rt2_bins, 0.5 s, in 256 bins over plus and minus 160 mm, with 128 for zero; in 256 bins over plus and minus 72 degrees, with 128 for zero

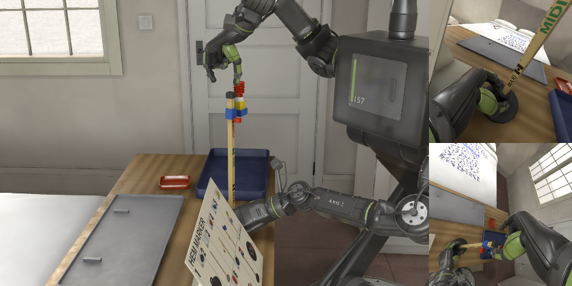R 412 -187 428, -16 -6 -99, 39 -92 0, 32, tips 15 14 124, 15 79 125, 6 43 74, -10 40 66, -21 39 60. L 392 -191 33, -5 -80 -60, -100 6 1, 29, tips 16 -24 124, 24 -67 125, 7 -69 125, -10 -43 56, -22 -42 51. Base. Camera 1097 786 712, -52 -78 -35, -83 56 -3

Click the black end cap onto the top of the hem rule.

0 145 119 139 128 128 128 150 128 124 128 128 132 128 128 128 128 128 128 128 128 128 128 128 128 129 128 128 128 171 126 156 138 130 111 134 129 114 132 128 128 128 128 128 128 128 128 128
